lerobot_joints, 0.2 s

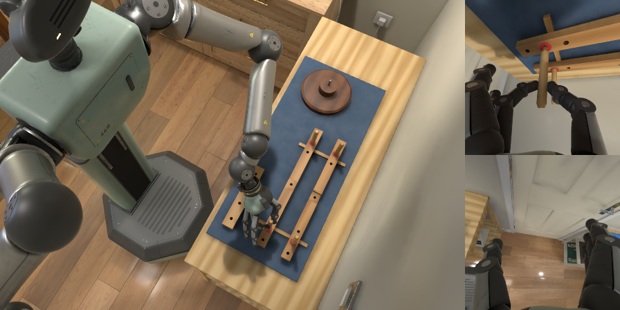R joints 137 1 105 138 77 -16 -159, 446 -492 454, 74 -11 -67, 17 -92 34, 126, tips 0 -75 145, 23 74 147, 0 74 147, -23 74 147. L joints 53 35 -87 104 -30 -52 11, 562 38 123, 58 -23 -78, 35 94 -2, 8, tips 0 14 144, 23 -78 145, 0 -12 146, -23 -78 145. Torso joints 885. Base. Camera 614 -245 1417, -19 30 -93, 86 51 -1
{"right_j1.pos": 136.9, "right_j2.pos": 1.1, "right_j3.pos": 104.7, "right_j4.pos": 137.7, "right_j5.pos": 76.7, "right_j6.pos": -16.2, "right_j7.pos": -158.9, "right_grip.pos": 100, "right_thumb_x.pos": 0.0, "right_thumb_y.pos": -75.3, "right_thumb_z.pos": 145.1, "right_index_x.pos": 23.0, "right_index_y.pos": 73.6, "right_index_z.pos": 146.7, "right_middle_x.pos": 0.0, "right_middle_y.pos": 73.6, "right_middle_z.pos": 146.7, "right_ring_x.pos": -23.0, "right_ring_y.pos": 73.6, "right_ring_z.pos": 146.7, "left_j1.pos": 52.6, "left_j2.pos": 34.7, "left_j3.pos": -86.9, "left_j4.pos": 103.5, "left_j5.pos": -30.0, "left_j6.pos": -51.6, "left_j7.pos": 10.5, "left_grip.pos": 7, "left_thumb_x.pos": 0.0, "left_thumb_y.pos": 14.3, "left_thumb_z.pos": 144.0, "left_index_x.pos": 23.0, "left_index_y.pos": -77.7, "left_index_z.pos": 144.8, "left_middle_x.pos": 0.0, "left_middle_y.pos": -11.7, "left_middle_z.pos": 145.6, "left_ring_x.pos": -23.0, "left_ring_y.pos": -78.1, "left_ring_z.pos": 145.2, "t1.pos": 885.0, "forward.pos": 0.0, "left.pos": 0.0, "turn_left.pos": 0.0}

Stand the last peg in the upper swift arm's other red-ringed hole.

{"right_j1.pos": 137.0, "right_j2.pos": 1.1, "right_j3.pos": 104.6, "right_j4.pos": 137.7, "right_j5.pos": 76.6, "right_j6.pos": -16.1, "right_j7.pos": -158.8, "right_grip.pos": 100, "right_thumb_x.pos": 0.0, "right_thumb_y.pos": -75.3, "right_thumb_z.pos": 145.1, "right_index_x.pos": 23.0, "right_index_y.pos": 73.6, "right_index_z.pos": 146.8, "right_middle_x.pos": 0.0, "right_middle_y.pos": 73.6, "right_middle_z.pos": 146.8, "right_ring_x.pos": -23.0, "right_ring_y.pos": 73.6, "right_ring_z.pos": 146.8, "left_j1.pos": 53.2, "left_j2.pos": 34.5, "left_j3.pos": -88.3, "left_j4.pos": 103.0, "left_j5.pos": -28.8, "left_j6.pos": -51.3, "left_j7.pos": 10.5, "left_grip.pos": 0, "left_thumb_x.pos": 0.0, "left_thumb_y.pos": -2.0, "left_thumb_z.pos": 136.3, "left_index_x.pos": 23.0, "left_index_y.pos": -77.7, "left_index_z.pos": 144.7, "left_middle_x.pos": 0.0, "left_middle_y.pos": 14.4, "left_middle_z.pos": 131.8, "left_ring_x.pos": -23.0, "left_ring_y.pos": -77.9, "left_ring_z.pos": 145.3, "t1.pos": 884.4, "forward.pos": 0.2, "left.pos": -0.2, "turn_left.pos": 0.0}
